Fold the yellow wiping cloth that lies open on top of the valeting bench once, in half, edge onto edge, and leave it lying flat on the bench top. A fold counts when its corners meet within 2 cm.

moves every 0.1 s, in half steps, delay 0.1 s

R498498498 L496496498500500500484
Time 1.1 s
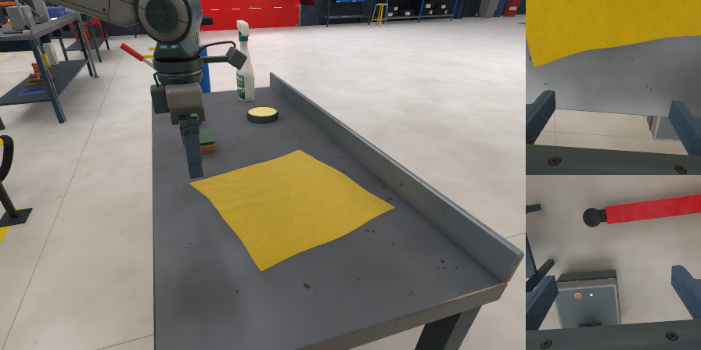C531 R602546205500600500529500404110e521525181 L465563368500600500529500404110e379479369

L495500512500504500500
L491508535500510500460
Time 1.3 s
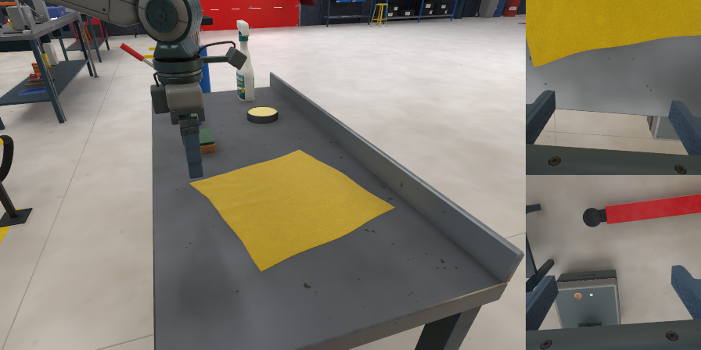C531 R602546205500600500529500404110e521525181 L465563368500600500528500404089e379479369

L488524567500520500468
L484540593502528500464
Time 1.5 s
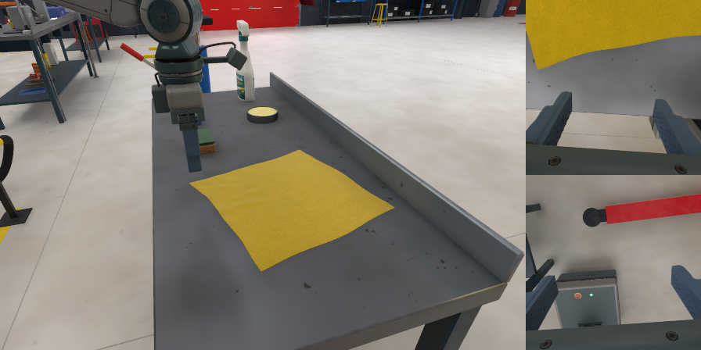C531 R602546205500600500529500404110e521525181 L465564372500600500525500403068e379479369

L483558607502534498500
L481572611502536498494
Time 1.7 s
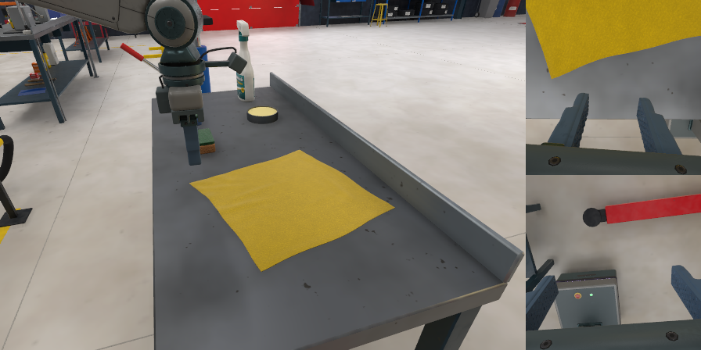C531 R602546205500600500529500404110e521525181 L464569382500600500514500401041e378485367

L482582599500536500500
L485588581500534500500
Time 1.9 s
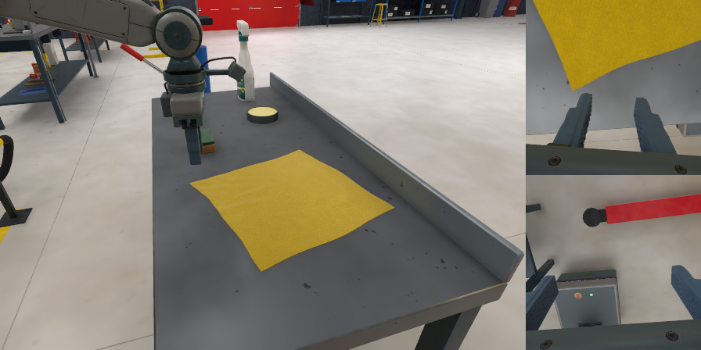C531 R602546205500600500529500404110e521525181 L463574388501600500507500400041e378494364

L489586555502530500500
L493578532502526500500
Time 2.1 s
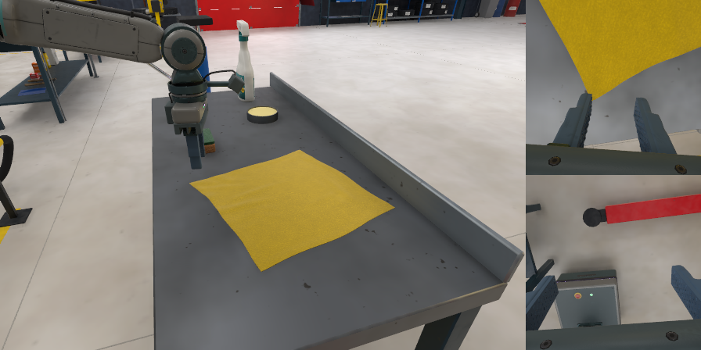C531 R602546205500600500529500404110e521525181 L462581394500600499499499400041e380503361

L497558516502518500500
L498534506
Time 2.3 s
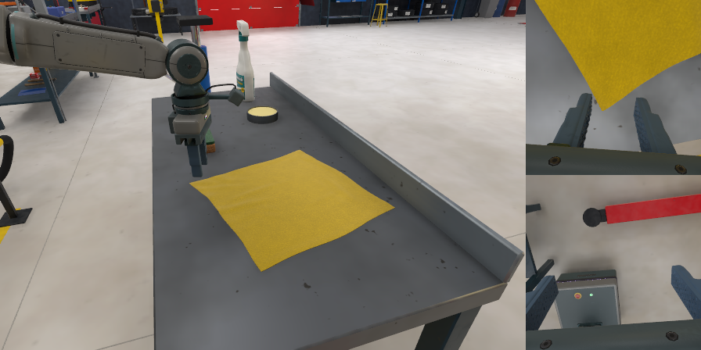C531 R602546205500600500529500404110e521525181 L462586396500600500493500400041e382509358

hold
hold
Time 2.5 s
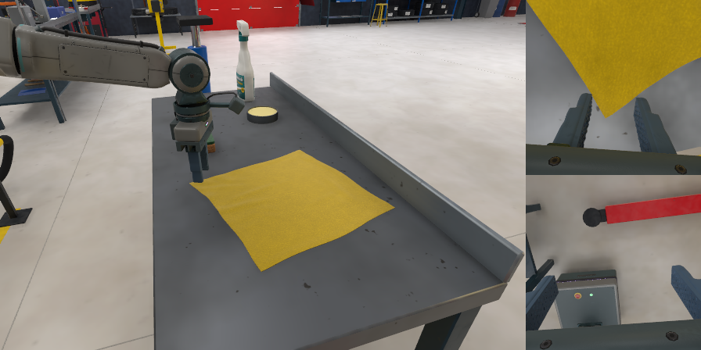C531 R602546205500600500529500404110e521525181 L462588396500600500491500400041e382511357

hold
hold
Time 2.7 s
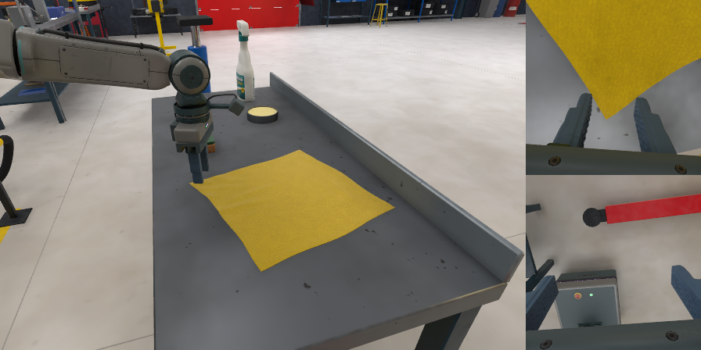C531 R602546205500600500529500404110e521525181 L462589396500600500491500400041e382511357

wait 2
L496494496
L496492496
hold
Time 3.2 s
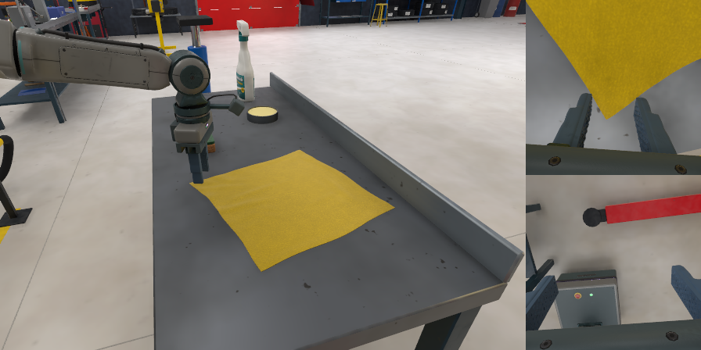C531 R602546205500600500529500404110e521525181 L462589396500600500491500400041e382511357

hold
hold
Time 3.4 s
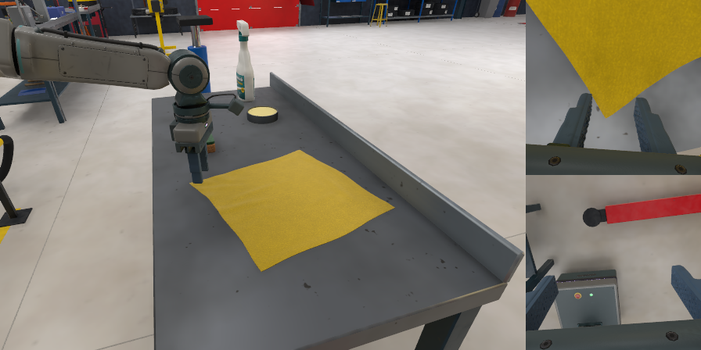C531 R602546205500600500529500404110e521525181 L461588396500600500491500400041e382511357

hold
L498498498
L498502498
L498508498
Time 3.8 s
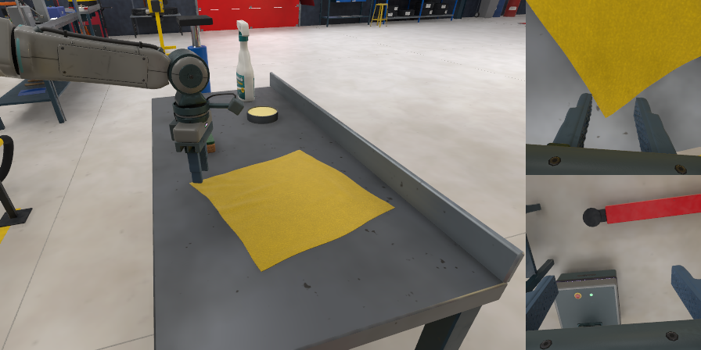C531 R602546205500600500529500404110e521525181 L461588396500600500491500400041e382511357

L500510498
L500512500
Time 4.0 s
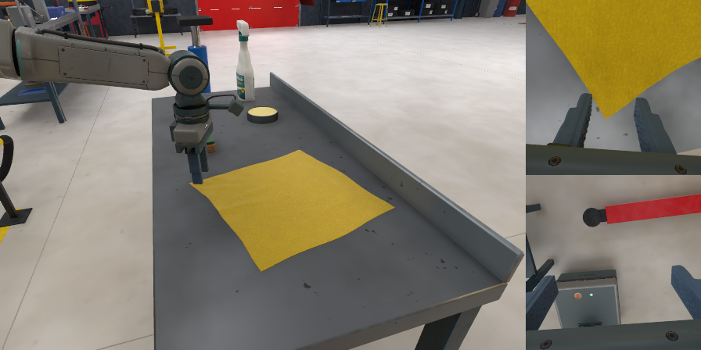C531 R602546205500600500529500404110e521525181 L461589396500600500491500400041e382512357

L500514500
L498514500
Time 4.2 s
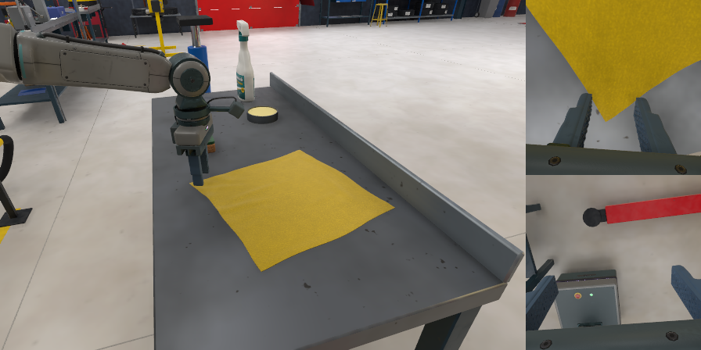C531 R602546205500600500529500404110e521525181 L462591396500600500491500400041e383513356

L498512498
L498512498
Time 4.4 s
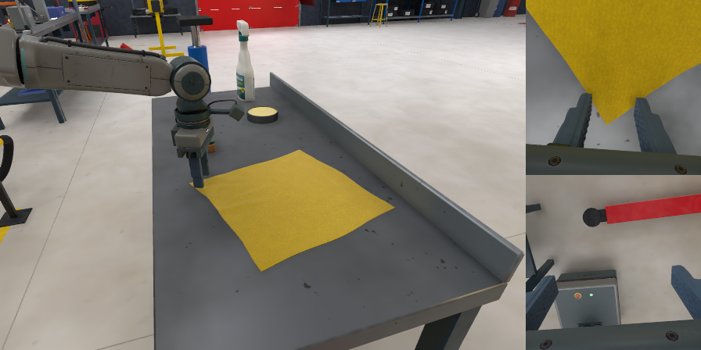C531 R602546205500600500529500404110e521525181 L462592397500600500491500400041e383514356

L498512498
L498514498
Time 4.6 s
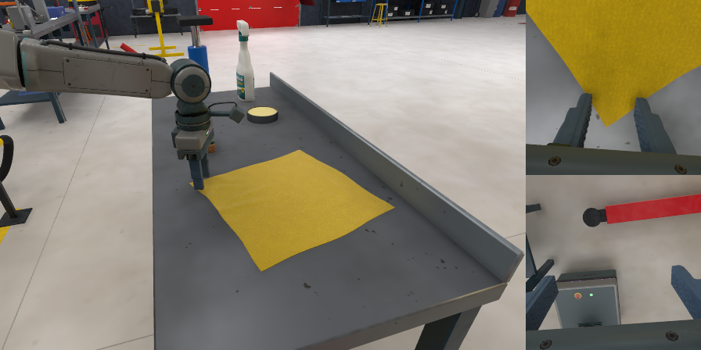C531 R602546205500600500529500404110e521525181 L462593396500600500491500400041e384515355

L498512498
L500512498
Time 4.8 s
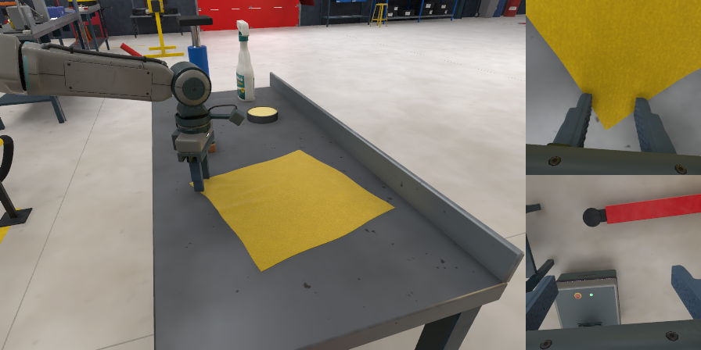C531 R602546205500600500529500404110e521525181 L462594396500600500491500400041e384516355

L498496498
hold
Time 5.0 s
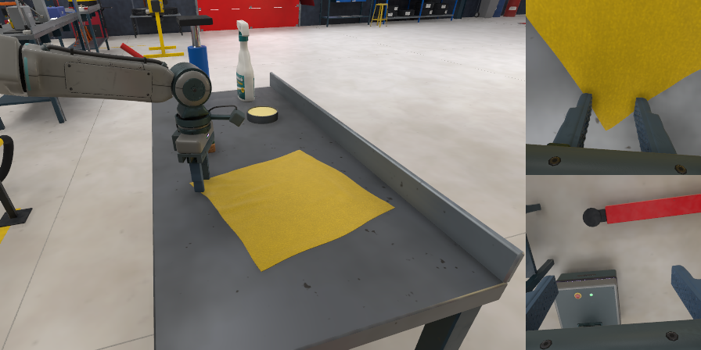C531 R602546205500600500529500404110e521525181 L462594396500600500491500400040e384516354

hold
hold
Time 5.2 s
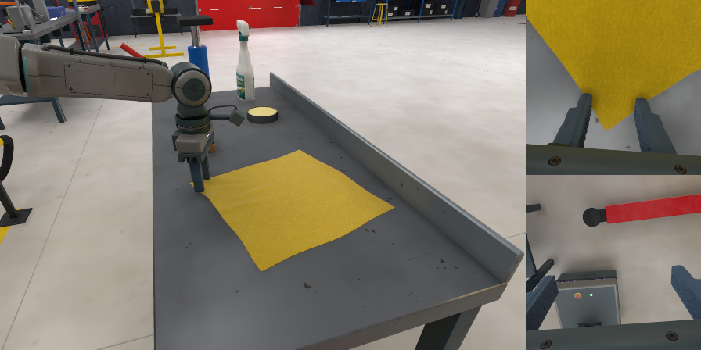C531 R602546205500600500529500404110e521525181 L462594397500600500491500400041e384516355

hold
hold
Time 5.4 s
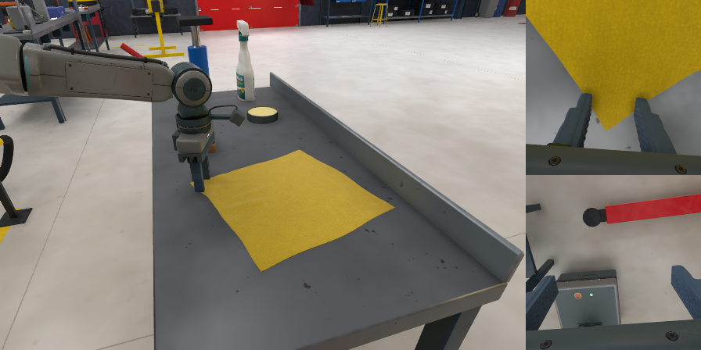C531 R602546205500600500529500404110e521525181 L462594397500600500491500400041e384516355

L500500496
L504502496500500500490
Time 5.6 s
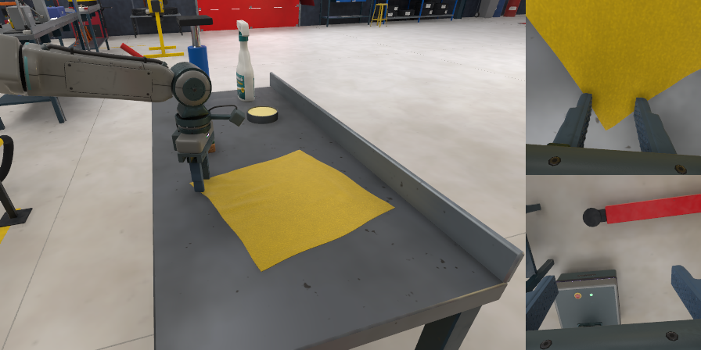C531 R602546205500600500529500404110e521525181 L462594396500600500491500400041e384516355

L506502497
L508502497500500500490
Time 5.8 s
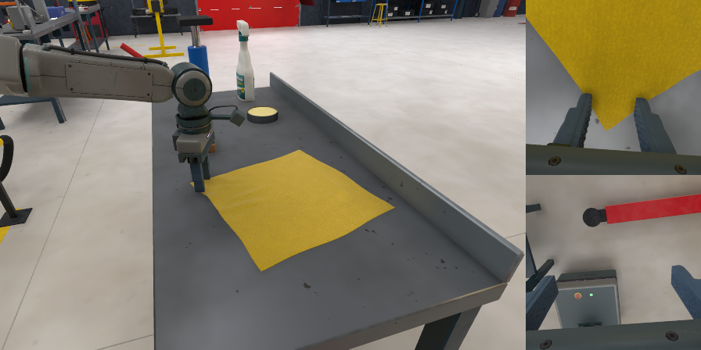C531 R602546205500600500529500404110e521525181 L462594396500600500491500400031e385517354

L508502497500500500490
L510502497500500500490
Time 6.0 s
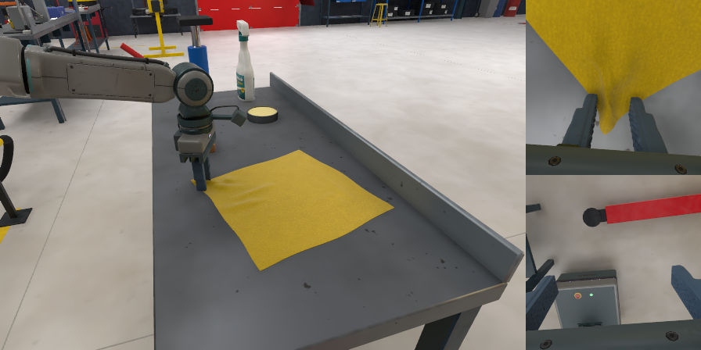C531 R602546205500600500529500404110e521525181 L463594396500600500491500400023e385517354

L510502497500500500490
L510502497500500500490
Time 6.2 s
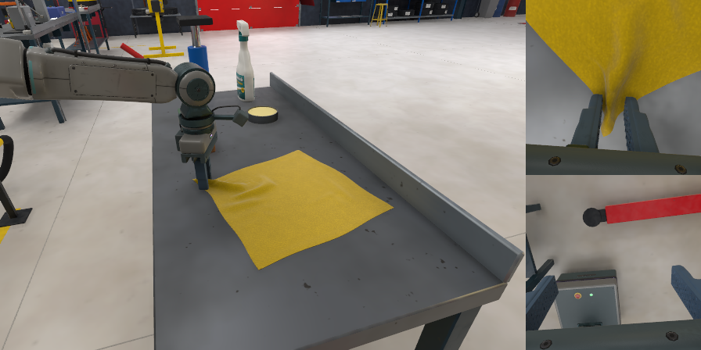C531 R602546205500600500529500404110e521525181 L464594396500600500491500400013e386518354

L508502497500500500494
L506502499500500500495
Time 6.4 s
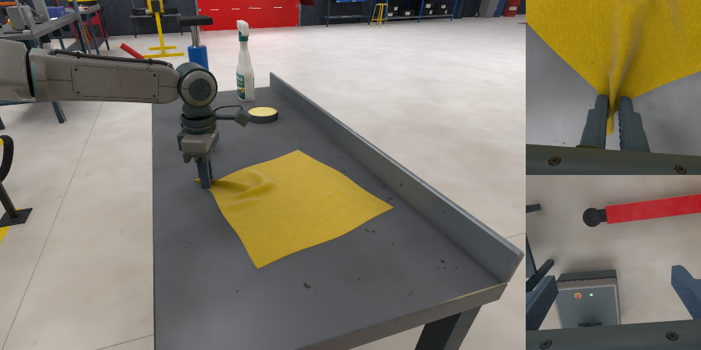C531 R602546205500600500529500404110e521525181 L465594396500600500491500400004e387519353

L504502498
hold
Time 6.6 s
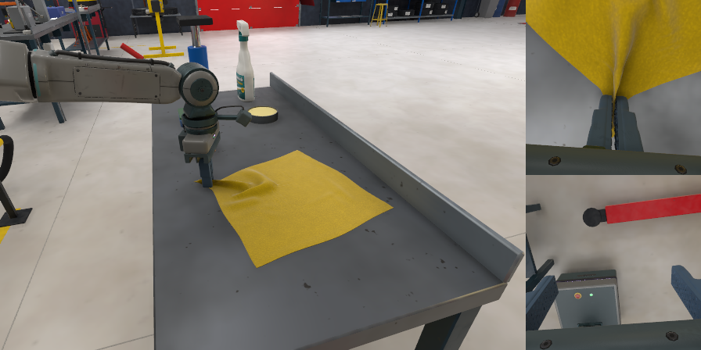C531 R602546205500600500529500404110e521525181 L465594396500600500491500400003e387519353

hold
hold
hold
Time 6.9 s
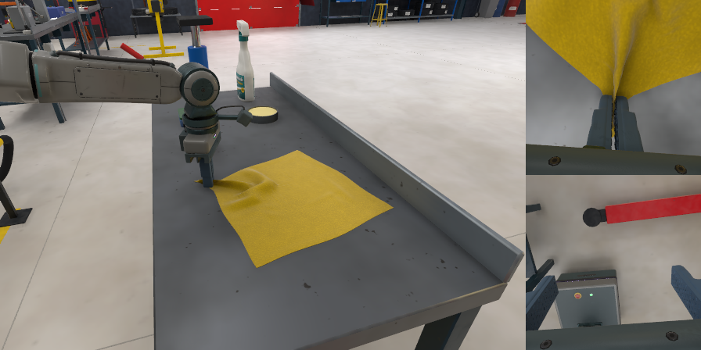C531 R602546205500600500529500404110e521525181 L465594396500600500491500400003e387519353

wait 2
L500488494500492500500
L503470488500484500500
L508446481500474500500
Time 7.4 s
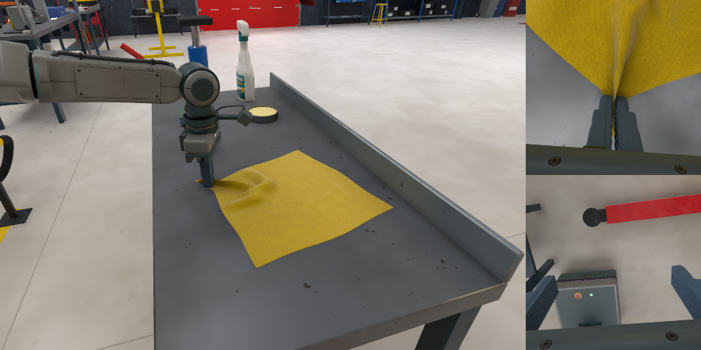C531 R602546205500600500529500404110e521525181 L466593396500600500495500400003e387519354

L510426473500468500500
L513412465500462500500
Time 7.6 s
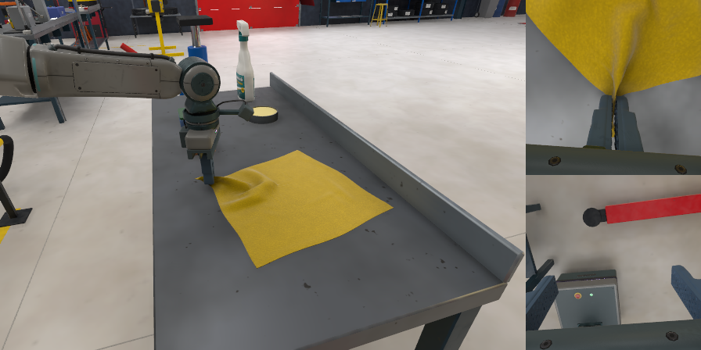C531 R602546205500600500529500404110e521525181 L467587394500600500504500400003e386516355

L516408455500456500500
L523410446500454500500
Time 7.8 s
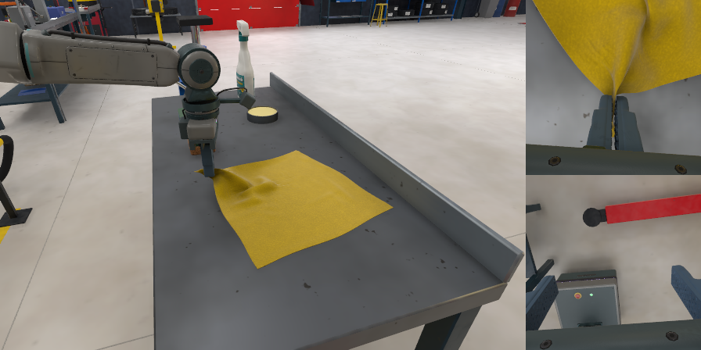C531 R602546205500600500529500404110e521525181 L468582392500600500512500401003e384512358

L527416436500452500500
L534432427500452500500
